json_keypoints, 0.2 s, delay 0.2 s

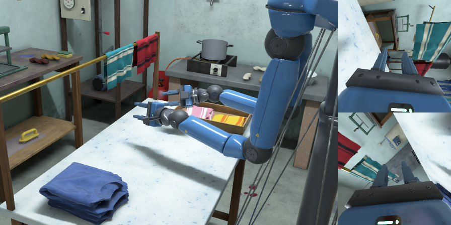R 581 -112 151, 95 24 -22, -31 45 -84, 39. L 629 63 151, 94 -31 -14, 5 -30 95, 41. Base. Camera -20 1345 759, 34 -85 -39, -92 -39 5
{"right": {"points": [467.9, -140.2, 177.8, 590.5, -125.0, 175.8, 572.4, -98.8, 126.6]}, "left": {"points": [516.6, 100.2, 167.7, 630.9, 54.3, 179.6, 628.1, 72.3, 121.8]}, "base": [0.0, 0.0, 0.000]}

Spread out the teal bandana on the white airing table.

{"right": {"points": [482.7, -140.2, 171.3, 603.8, -125.7, 190.4, 595.4, -103.3, 136.9]}, "left": {"points": [522.9, 95.6, 161.8, 636.5, 56.2, 191.2, 640.2, 69.5, 132.2]}, "base": [-0.1, -0.1, 0.001]}
